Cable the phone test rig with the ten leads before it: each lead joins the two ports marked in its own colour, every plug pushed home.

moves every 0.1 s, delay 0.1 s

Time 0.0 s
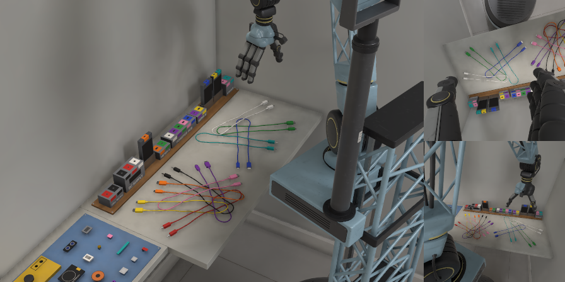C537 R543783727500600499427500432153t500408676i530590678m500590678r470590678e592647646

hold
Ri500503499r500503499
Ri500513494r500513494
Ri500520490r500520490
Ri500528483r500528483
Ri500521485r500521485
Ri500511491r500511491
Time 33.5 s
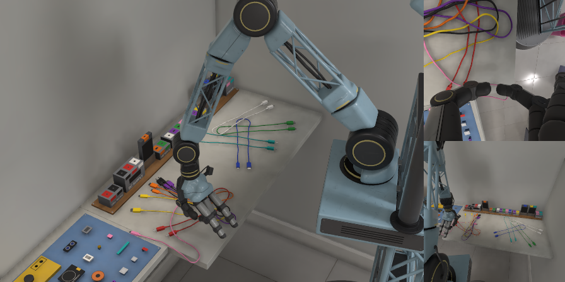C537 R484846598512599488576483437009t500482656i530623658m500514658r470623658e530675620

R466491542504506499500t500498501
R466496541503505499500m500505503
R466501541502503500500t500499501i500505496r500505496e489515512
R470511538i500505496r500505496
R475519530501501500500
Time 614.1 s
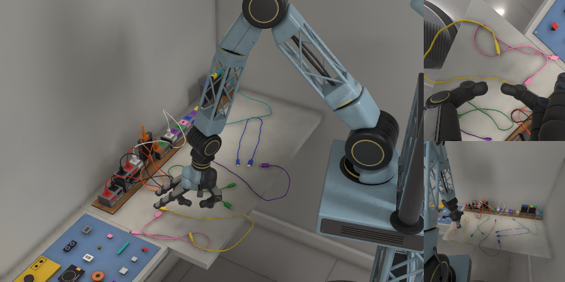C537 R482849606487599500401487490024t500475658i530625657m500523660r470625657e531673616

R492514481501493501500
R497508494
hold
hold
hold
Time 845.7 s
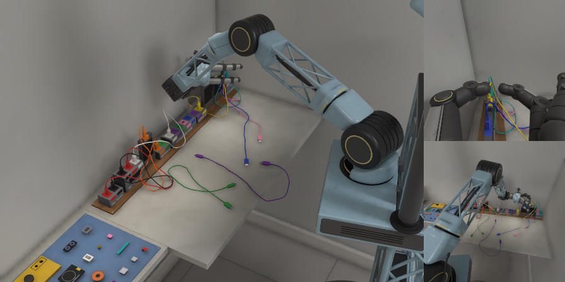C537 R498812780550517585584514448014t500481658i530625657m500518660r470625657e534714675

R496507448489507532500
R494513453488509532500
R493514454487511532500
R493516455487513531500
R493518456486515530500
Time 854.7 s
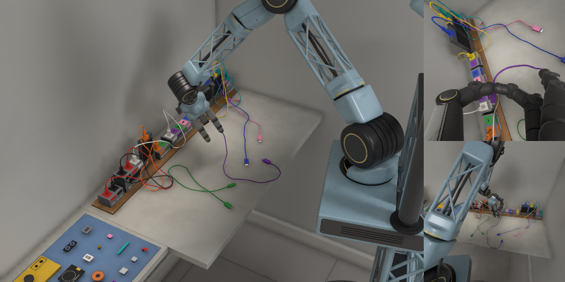C537 R485827717514575564565541436000t500488658i530601673m500507661r470601673e551687668

R496497516523473485500t500508495i500507496m500487492r500507496
R496499517523473486500t500506496i500507496m500489493r500507496e479510491
R496501517523473487500t500507496i500506496m500488493r500507496
R497503518524473488500
R496504518524473489500t500508495i500503498m500487492r500503498
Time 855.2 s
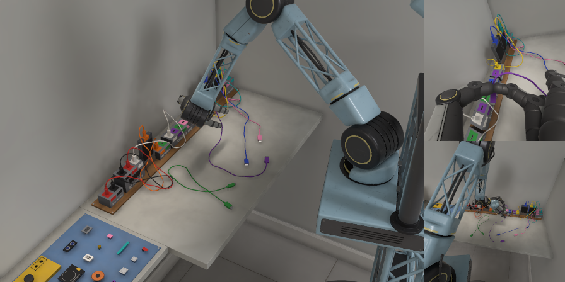C537 R482826727491542590593536492000t500488659i530610668m500507661r470611668e541692663

R496507518523474491500
R497509520523475492500t500509495m500486491r500500499
R495512521523475494500t500509494m500485490
R494516522524474495500
R492521525523475496500t500510493i500499501m500483489r500500501
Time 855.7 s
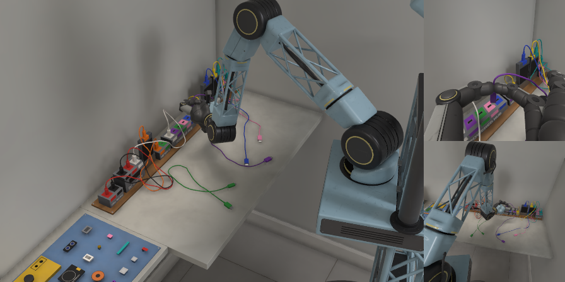C537 R478829737453509588588515546000t500488659i530612667m500507661r470611667e532709669

R489527528521476498500
R487529525516481499500t500511493i500498501m500482488r500498502e497557527
R490525517509489499500e501541520
R493515509t500512492i500498501m500481487r500499500
R496507502
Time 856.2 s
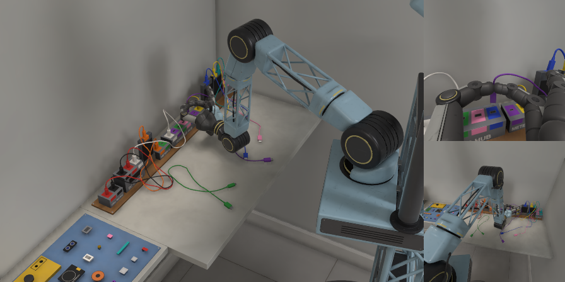C537 R471840747431491572572500569000t500488659i530609668m500507661r470609669e529731679

R499503500t500513492i500498502m500479486r500498501
Rt500513491i500495503m500479485r500494503
Rt500511493i500492504m500482488r500492505
Rr500492505
Ri500493504r500492504
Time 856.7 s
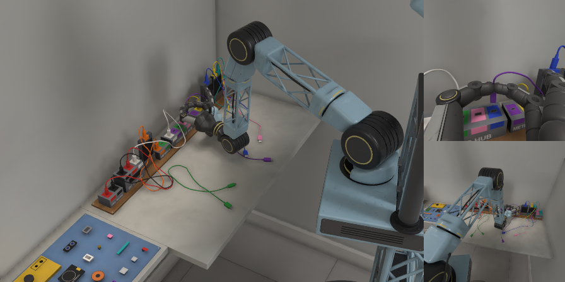C537 R471841748431492572572500569000t500488659i530602673m500507661r470602673e529732679

Ri500494503
hold
Ri500496502r500498501
hold
R501501500
R502504499
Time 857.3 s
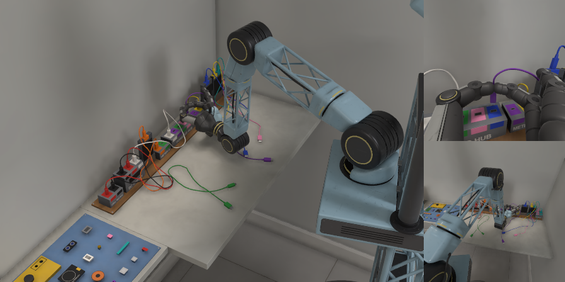C537 R471841748431492572572500569000t500488659i530595676m500507661r470596676e529732679

R502506499501499500500
R502506499501498499500
R502506499
R500505500
R498505501
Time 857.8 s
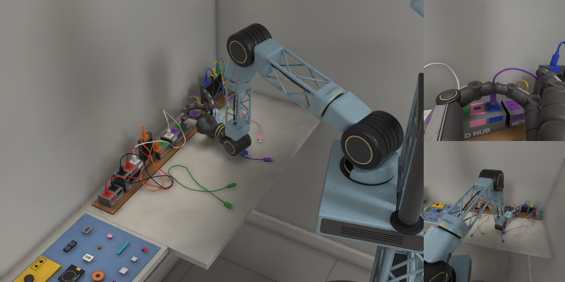C537 R472844747430492571571499570000t500488659i530595676m500507661r470595676e529735680

R498503502
R498502502
R498502503t500512492m500480487r500499500
R498503502t500514491m500477484
Rt500516489m500474481
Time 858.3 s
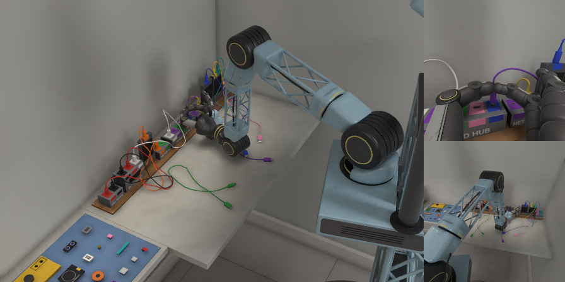C537 R471846748430492571571499570000t500488659i530595676m500507661r470596675e529737680

R499502500t500517488m500474480
R500502500t500515490i500502499m500476483r500501500
Ri500505498m500476482r500503499
Rt500516489i500506497m500475481r500504498
R500500500t500514491m500478485
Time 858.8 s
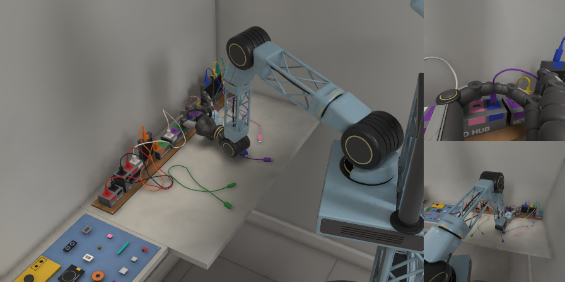C537 R471846748430492571571499570000t500488659i530599675m500507661r470599674e529737680

Rt500512492i500499500m500481487r500499500
Rt500510494i500497501m500484490r500497502
Rt500508495i500499500m500487492r500499501
Rt500505497i500504498m500491495r500503498
Rt500504497i500509495m500493496r500509495
Ri500511494r500511494
Rt500505497i500509495m500492495r500509495
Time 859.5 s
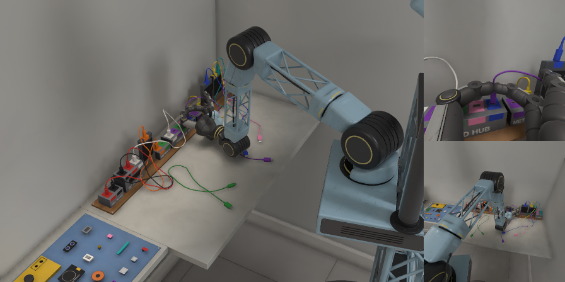C537 R471846748430492571571499570000t500488659i530604672m500507661r470604672e529737680

hold
R502500498t500506496i500499500m500491494r500499500
R504501496500501500500i500494503m500490494r500495503
R503500497500506500500t500505497i500492505m500492495r500492505
R500500498500512500500t500504497i500494504m500493496r500493504
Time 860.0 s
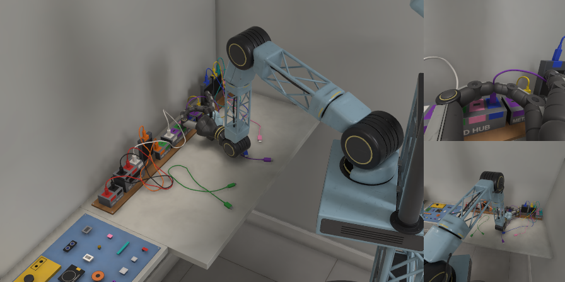C537 R472847747431492572572499569000t500488659i530606670m500507661r470607670e529737680

R498500498500516500500m500494496
R498500498500517500500i500499501r500499500
R499500498500517500500t500504498i500501499r500502499
R498500498500517500500i500504498m500495497r500505498
R498500498500517500500i500505497r500506497
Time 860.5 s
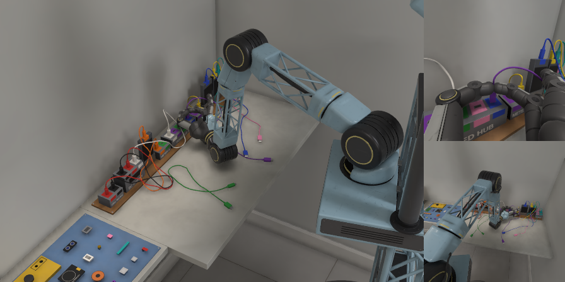C537 R472847747453491588588499547000t500488659i530603672m500507661r470602672e525738677

R498500499500516501500i500505497r500505497
R499500499500511501500t500503498i500504497r500504497
Ri500504498r500503498
R500500500i500503498r500503498
Ri500503498m500496497r500503498
